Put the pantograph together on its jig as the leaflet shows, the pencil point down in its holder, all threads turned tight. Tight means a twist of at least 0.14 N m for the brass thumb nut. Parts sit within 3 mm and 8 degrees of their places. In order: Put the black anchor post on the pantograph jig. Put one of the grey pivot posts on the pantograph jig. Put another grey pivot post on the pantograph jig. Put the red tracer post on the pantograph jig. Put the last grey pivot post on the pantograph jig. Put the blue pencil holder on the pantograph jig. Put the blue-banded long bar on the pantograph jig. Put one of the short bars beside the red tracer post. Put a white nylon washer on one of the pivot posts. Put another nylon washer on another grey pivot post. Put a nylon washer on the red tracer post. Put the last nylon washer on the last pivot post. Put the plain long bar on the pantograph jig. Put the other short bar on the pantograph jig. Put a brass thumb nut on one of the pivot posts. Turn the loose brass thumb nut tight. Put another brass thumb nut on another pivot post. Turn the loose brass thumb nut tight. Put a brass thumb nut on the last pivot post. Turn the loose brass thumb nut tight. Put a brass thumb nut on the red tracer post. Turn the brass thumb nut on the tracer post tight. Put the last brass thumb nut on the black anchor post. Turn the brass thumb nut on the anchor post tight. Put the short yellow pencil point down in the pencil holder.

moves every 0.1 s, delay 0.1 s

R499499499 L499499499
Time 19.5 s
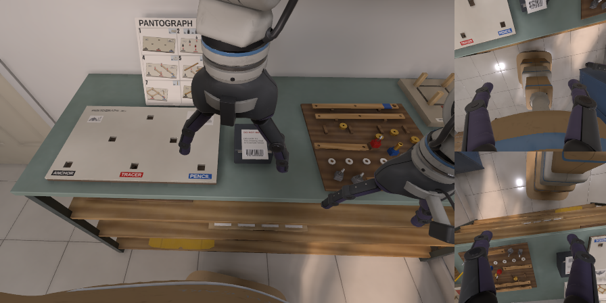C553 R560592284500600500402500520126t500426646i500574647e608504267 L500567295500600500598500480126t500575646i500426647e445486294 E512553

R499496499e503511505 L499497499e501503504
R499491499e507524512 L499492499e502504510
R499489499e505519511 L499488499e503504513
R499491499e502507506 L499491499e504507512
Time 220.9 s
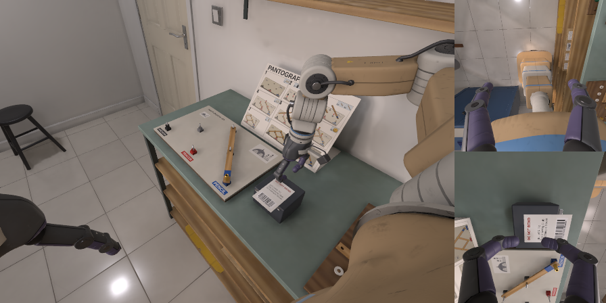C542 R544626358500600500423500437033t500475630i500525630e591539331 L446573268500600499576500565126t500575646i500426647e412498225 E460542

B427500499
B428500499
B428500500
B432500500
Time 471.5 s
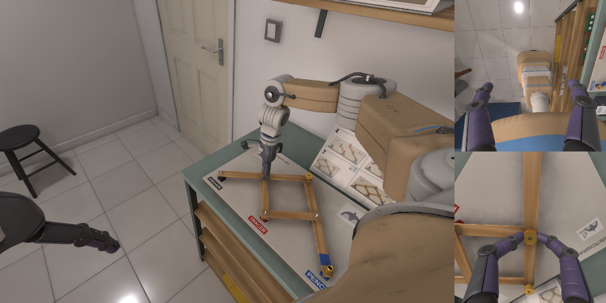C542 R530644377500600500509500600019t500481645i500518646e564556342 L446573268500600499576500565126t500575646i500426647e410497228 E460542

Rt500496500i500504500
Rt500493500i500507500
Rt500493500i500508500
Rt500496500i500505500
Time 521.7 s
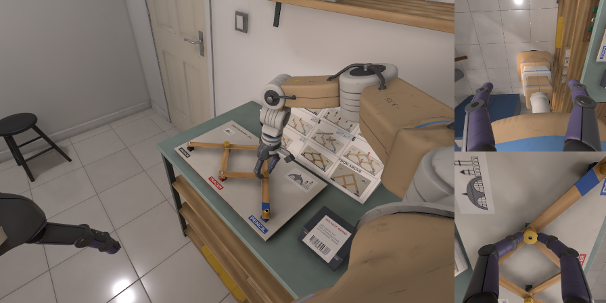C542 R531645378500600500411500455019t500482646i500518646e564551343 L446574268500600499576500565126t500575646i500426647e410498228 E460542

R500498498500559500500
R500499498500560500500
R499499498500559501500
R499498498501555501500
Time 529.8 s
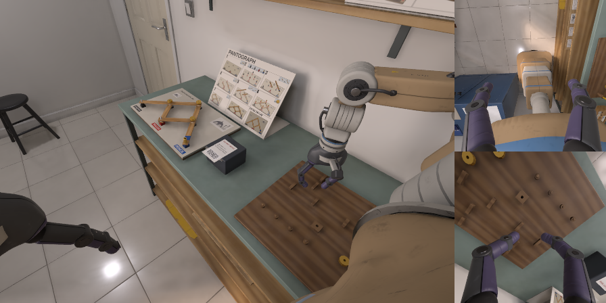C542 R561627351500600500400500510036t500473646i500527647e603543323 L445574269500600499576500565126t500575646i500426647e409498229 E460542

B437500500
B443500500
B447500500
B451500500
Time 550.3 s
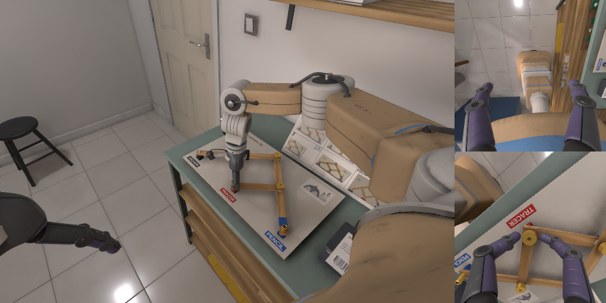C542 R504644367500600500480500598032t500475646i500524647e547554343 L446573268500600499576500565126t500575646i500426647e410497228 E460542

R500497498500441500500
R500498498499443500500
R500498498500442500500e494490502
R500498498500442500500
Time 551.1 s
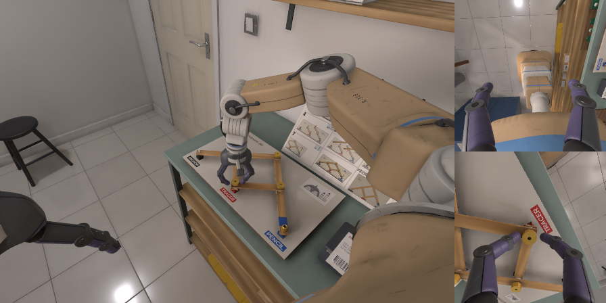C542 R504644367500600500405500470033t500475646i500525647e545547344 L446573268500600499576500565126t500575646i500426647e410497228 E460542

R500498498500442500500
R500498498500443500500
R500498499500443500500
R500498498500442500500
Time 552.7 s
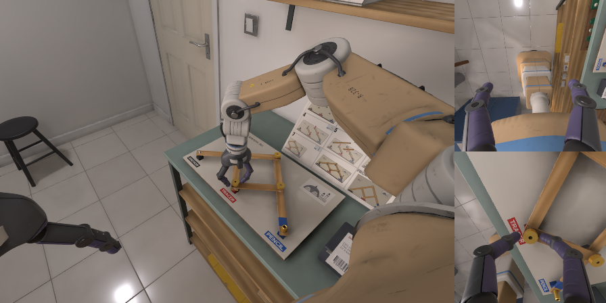C542 R504644367500600500587500549032t500475646i500525647e542541344 L446573268500600499576500565126t500575646i500426647e410498228 E460542

Rt500504500i500495500
R500499498500498500500t500504500i500495500
Rt500501500i500497499
Rt500504499i500493498
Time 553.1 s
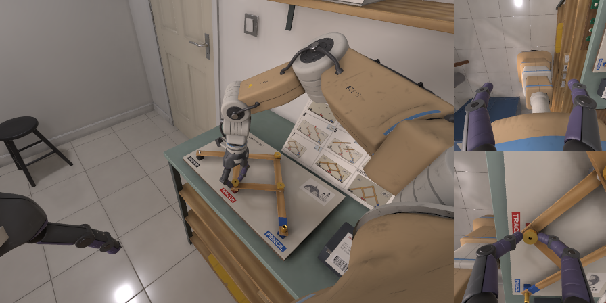C542 R504644367500600500575500566022t500480646i500519647e542540344 L446574268500600499576500565126t500575646i500426647e410498228 E460542

R500498498501504500500t500505498i500490496
R500498498501524500500i500491497
R500498498500545500500t500506498i500491497
R501498498500556500500
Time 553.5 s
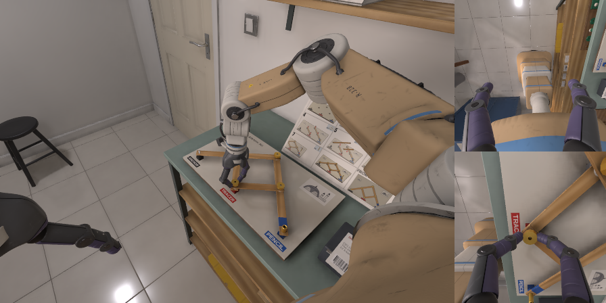C542 R504644367500600500588500548020t500481645i500518646e543542344 L446574268500600499576500565126t500575646i500426647e410498228 E460542

R501498498500559500500
R500498498500559500500
R500498498500560500500
R500498498500560500500
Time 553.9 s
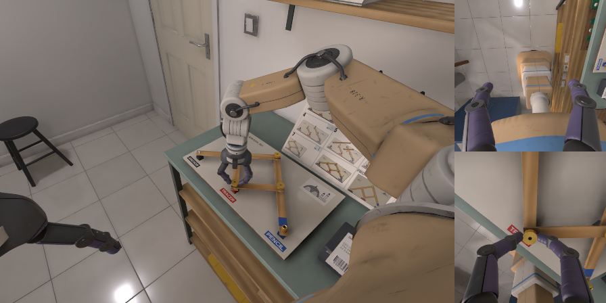C542 R504644367500600500594500466020t500481645i500518646e545546344 L446573268500600499576500565126t500575646i500426647e410498228 E460542

R500498498501559500500
R500498498501560500500
R500499498500559500500
R500499498500558500500
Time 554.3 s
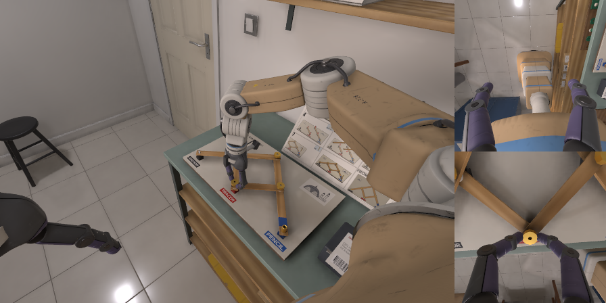C542 R504644367500600501536500407020t500481645i500518646e547550344 L446573268500600499576500565126t500575646i500426647e410498228 E460542

R500498498500559500500
R500498499500560500500
R500499498500559500500
R500499498500560500500e498502499
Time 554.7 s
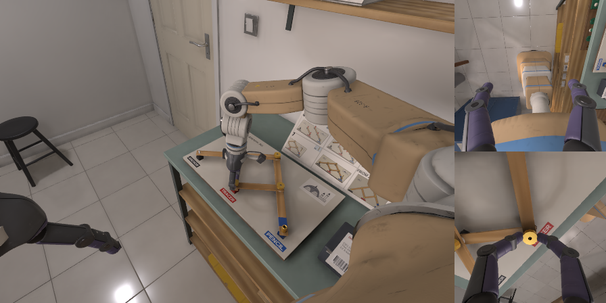C542 R504644367500600500454500411020t500481645i500518646e547554344 L446573268500600499576500565126t500575646i500426647e410498228 E460542

R500498498500559500500
R500498499500559500500e496498500
R500498498501559500500
R500498499501559500500e497499500
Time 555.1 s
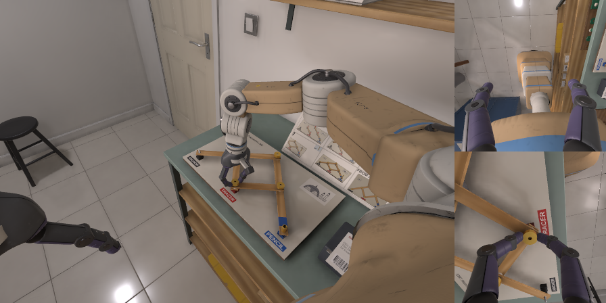C542 R504644367500600500403500476020t500481645i500518646e547554344 L446573268500600499576500565126t500575646i500426647e410497228 E460542

R500499498500559501500
R500498499500559501500e498499500
R500498498500559500500
R500498498501559500500e498498500
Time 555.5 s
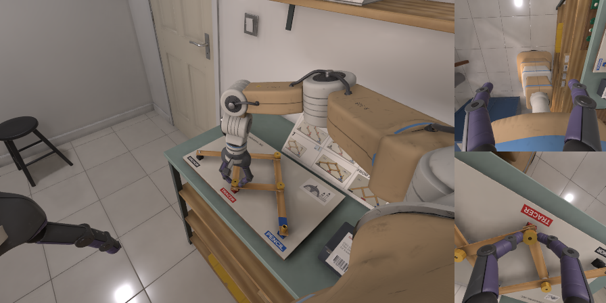C542 R504644367500600500418500557020t500481645i500518646e547554344 L446573268500600499576500565126t500575646i500426647e410497228 E460542

R500498498501559500500
R501498499500559500500
R501498498500556500500
R501498498500536500500
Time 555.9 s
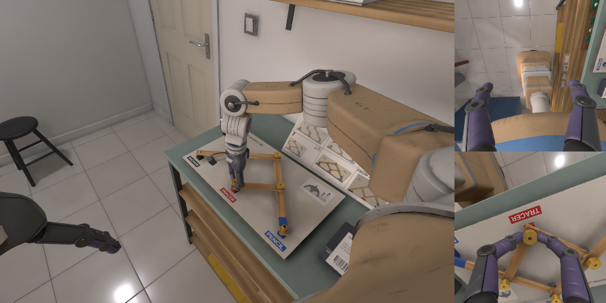C542 R505644367500600500489500599020t500481645i500518646e547555343 L446573268500600499576500565126t500575646i500426647e410497228 E460542

R500498498
hold
R500498498501500500500
hold
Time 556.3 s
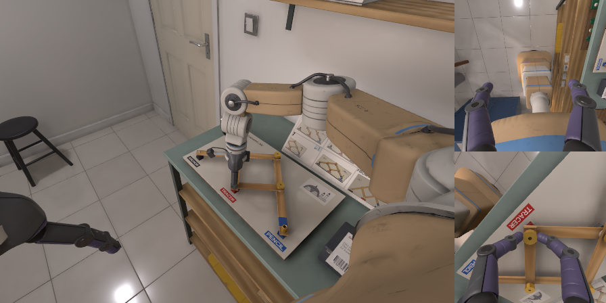C542 R504644367500600500510500600020t500481645i500518646e547556343 L446573268500600499576500565126t500575646i500426647e410497228 E460542

hold
Rt500505498i500494498
Rt500502500i500498500
Rt500499500i500501500
Rt500496500i500503500
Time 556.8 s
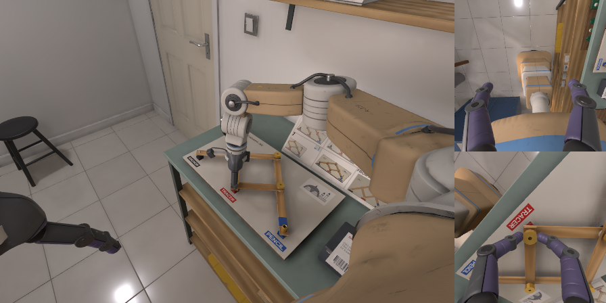C542 R504644367500600501510499599021t500480646i500519647e548556343 L446573268500600499576500565126t500575646i500426647e410497228 E460542

Rt500496500i500504500
hold
Ri500503500
Rt500499500
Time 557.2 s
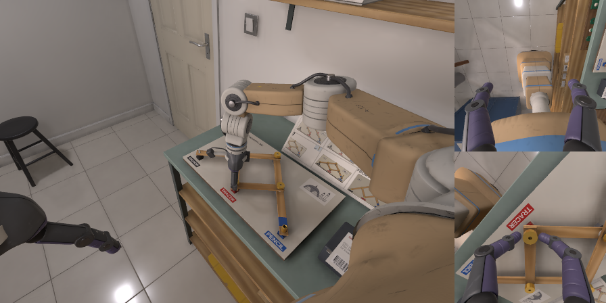C542 R504644367500600501510499599029t500476646i500523647e548556343 L446573268500600499576500565126t500575646i500426647e410497228 E460542

R500498498500496500500
R500498498500476500500t500499500i500501500
R500498498499454500500
R500499498499442500500e495491501
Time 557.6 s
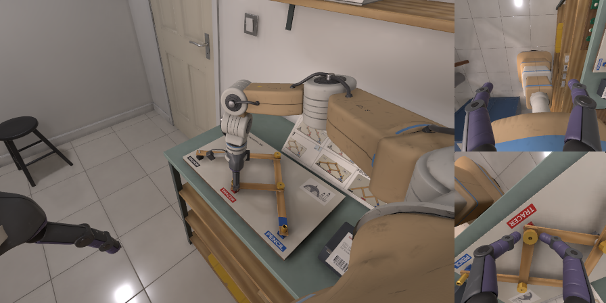C542 R505644367500600500477500597032t500475646i500524646e547555343 L446573268500600499576500565126t500575646i500426647e410497228 E460542

R500498499500440500500
R500498498500440500500
R500498498500440500500
R500498498500441500500
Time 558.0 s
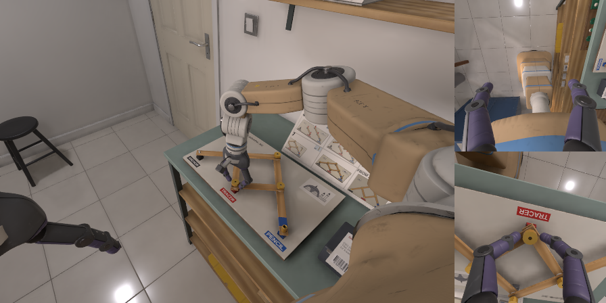C542 R504644367500600500411500545032t500475646i500524647e547552344 L446573268500600499576500565126t500575646i500426647e410497228 E460542

R500498498500440500500e494490501
R500498498500440500500
R500498499500440500500
R500498498500441500500
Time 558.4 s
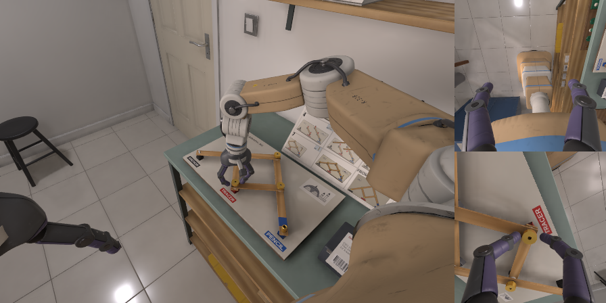C542 R504644367500600500408500461032t500475646i500524647e546548344 L446573268500600499576500565126t500575646i500426647e410497228 E460542

R500498498500439500500
R501498498500439500500
R500498498500440500500e492490500
R500498498500439500500
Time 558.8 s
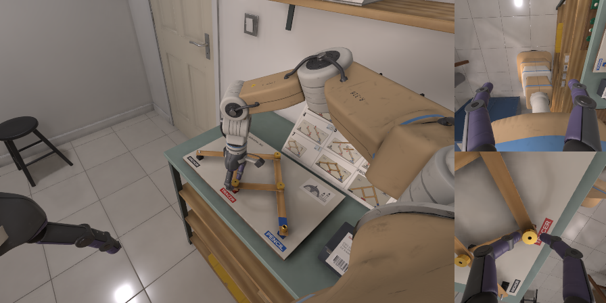C542 R504644367500600500471500404032t500475646i500524647e544544344 L446573268500600499576500565126t500575646i500426647e410497228 E460542

R500498499501440500500
R500498499500440500500e496499499
R500498498500439500500
R501499498500440500500e499504500
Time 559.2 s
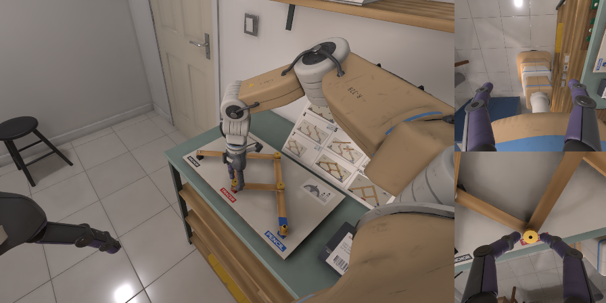C542 R504644367500600500555500417032t500475646i500524647e543541344 L446573268500600499576500565126t500575646i500426647e411497228 E460542

R500498498500440500500
R501498498500440500500e497500500
R500498498500441500500e498502499
R500498499500440500500
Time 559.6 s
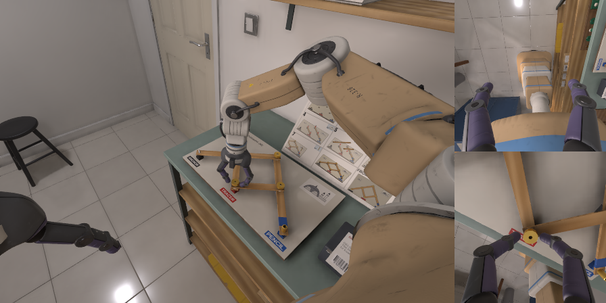C542 R504644367500600500599500487032t500475646i500524647e543542344 L446573268500600499576500565126t500575646i500426647e410497228 E460542

R500499499500443500500t500504500i500495500e497502499
R500498499500463500500
R501498498500486500500t500504500i500495500
Rt500504500i500496500
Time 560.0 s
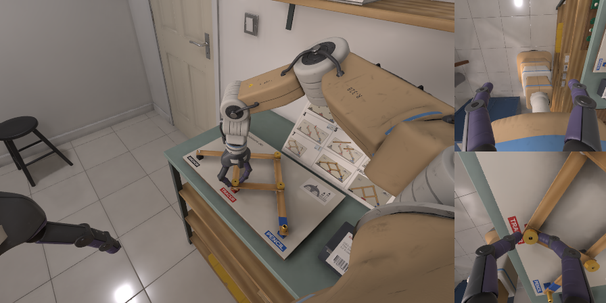C542 R505644367500600500591500541024t500479646i500520647e543542344 L446573268500600499576500565126t500575646i500426647e410497228 E460542

Rt500502500i500496499
Rt500504498i500491497
R500499498500504500500t500505498i500490496
R500499498500524500500t500507498i500490497
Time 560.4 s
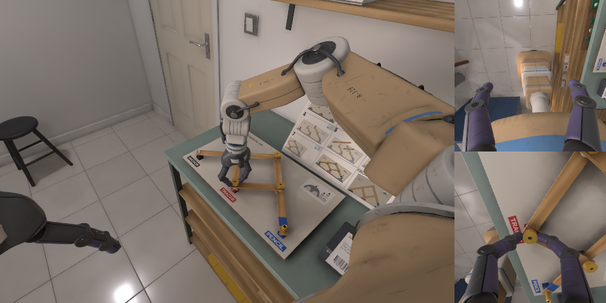C542 R504644367500600500592500539021t500480645i500518646e543542344 L446573268500600499576500565126t500575646i500426647e410497228 E460542

R500498498501547500500
R500498498501558500500
R500498498500560500500
R500498499500560500500
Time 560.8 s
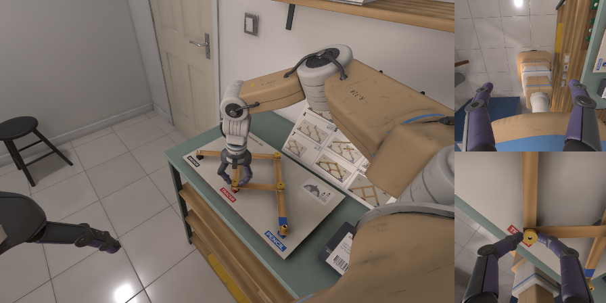C542 R504644367500600500594500467020t500481646i500518646e545545344 L446573268500600499576500565126t500575646i500426647e410497228 E460542

R500498499500561500500
R500498498500561500500
R500499498501560500500
R500499498501559500500
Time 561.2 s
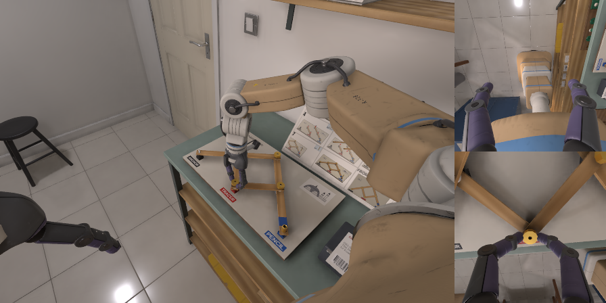C542 R504644367500600500535500406020t500481646i500518646e546550344 L446573268500600499576500565126t500575646i500426647e410497228 E460542

R500498498500560500500
R500498498500561500500
R500499498500559500500e497505499
R500498498500561500500
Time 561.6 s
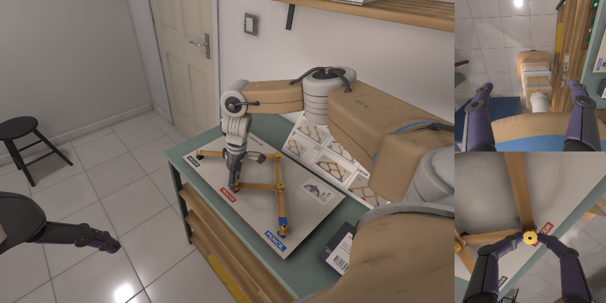C542 R504644367500600500452500412020t500481646i500518646e547553344 L446573268500600499576500565126t500575646i500426647e410497228 E460542

R500498498500561500500e497502499
R500499498500559500500e498500499
R500498498500559500500
R500498498500560500500e498501499
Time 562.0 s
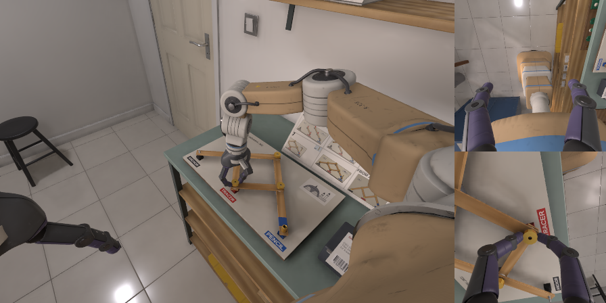C542 R504644367500600500402500481020t500481646i500518646e547554344 L446573268500600499576500565126t500575646i500426647e410497228 E460542

R500499498500561500500e498499499
R500498499500561500500
R500498499500559500500e498501499
R500499498501560500500e498497500
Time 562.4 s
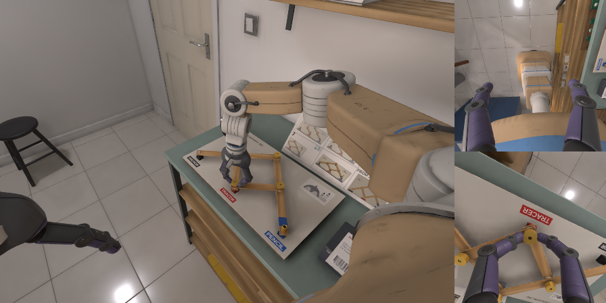C542 R504644367500600500422501563020t500481646i500518646e547554344 L446573268500600499576500565126t500575646i500426647e410497228 E460542

R500498498501560500500
R500498498500561500500
R501499498500556500500
R500499498500536500500
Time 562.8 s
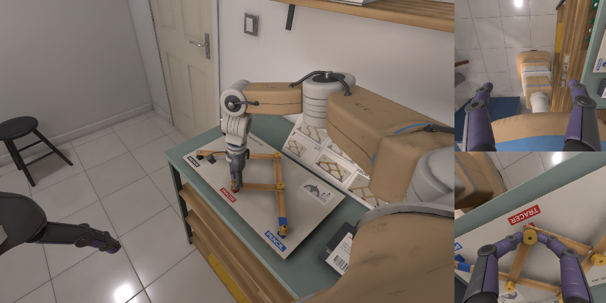C542 R504644367500600500496500600019t500481646i500518646e547556343 L446573268500600499576500565126t500575646i500426647e410497228 E460542

R500498498
R500498498500503500500
hold
hold
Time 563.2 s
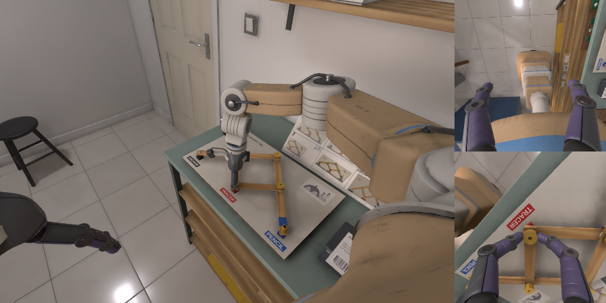C542 R504644367500600500509500600020t500481646i500518646e547556343 L446573268500600499576500565126t500575646i500426647e410497228 E460542

Rt500504499i500494498
Rt500501499i500498499
Rt500499500i500501500
Rt500497500i500503500
Rt500495500i500505500
Ri500504500
Ri500503500
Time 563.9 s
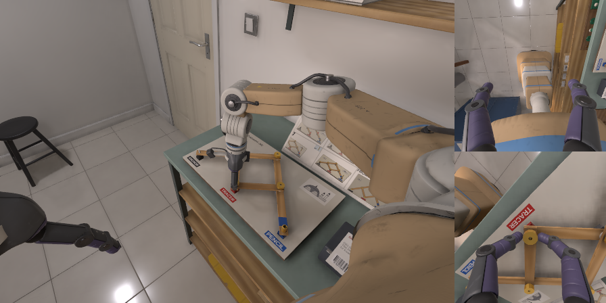C542 R504644367500600500509500600028t500477646i500522646e547556343 L446573268500600499576500565126t500575646i500426647e410497228 E460542

hold
R500498498501496500500i500501500
R500498498501476500500e498494501
R500498498500455500500
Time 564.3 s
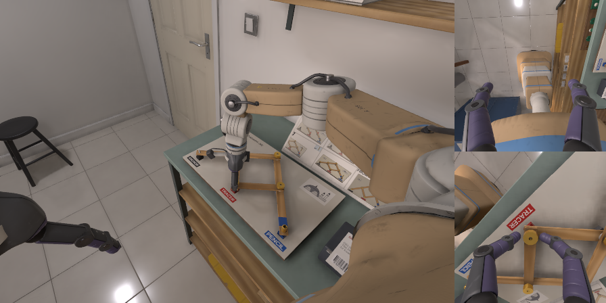C542 R504644367500600500495500600032t500475646i500524646e547555343 L446573268500600499576500565126t500575646i500426647e410497228 E460542

R500498499500445500500
R500498499500443500500
R500498498500442500500
R500498498500441500500
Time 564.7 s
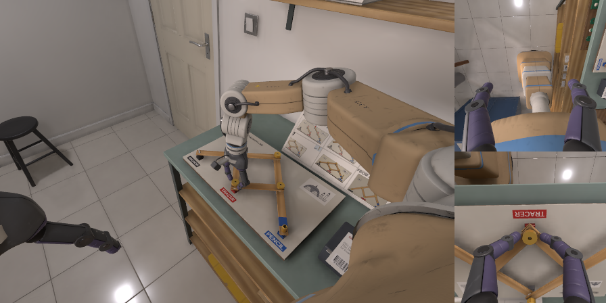C542 R504644367500600500424500565032t500475646i500524646e547552344 L446573268500600499576500565126t500575646i500426647e410497228 E460542

R500498498500442500500e495490501
R500498498500442500500
R500497498500443500500
R500498498500442500500
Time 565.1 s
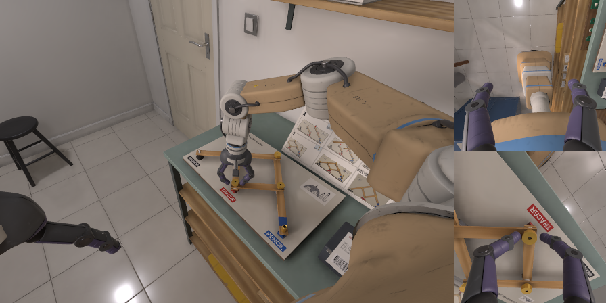C542 R504644367500600500401500487032t500475646i500524646e546548344 L446573268500600499576500565126t500575646i500426647e410497228 E460542

R501498498500442499500
R500498498500442500500e493491500
R500498498500442500500
R500498498501442500500
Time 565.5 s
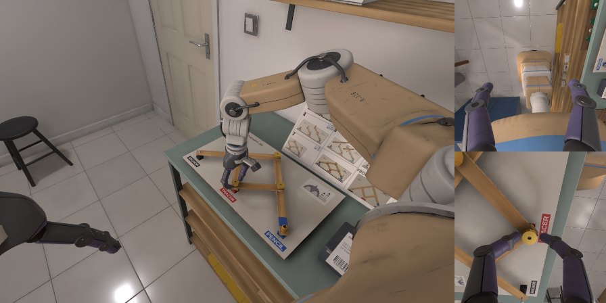C542 R504644367500600500444500417032t500475646i500524646e545545344 L446573268500600499576500565126t500575646i500426647e410497228 E460542

R501498498501442500500
R500498499500442500500
R500498499500443500500
R500498498500443500500e496498499
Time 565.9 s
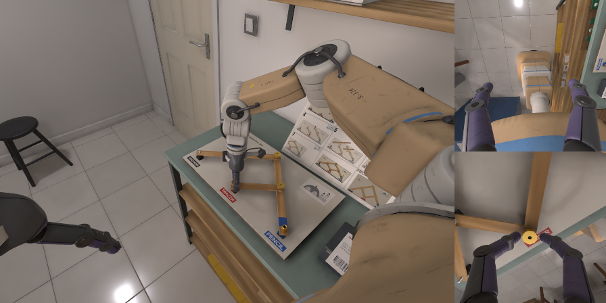C542 R504644367500600500524500403032t500475646i500524646e543542344 L446573268500600499576500565126t500575646i500426647e410497228 E460542

R500498498501441500500e499504501
R501498498501442500500
R501498499500443499500e496502500
R500498499500442500500 Le500501501
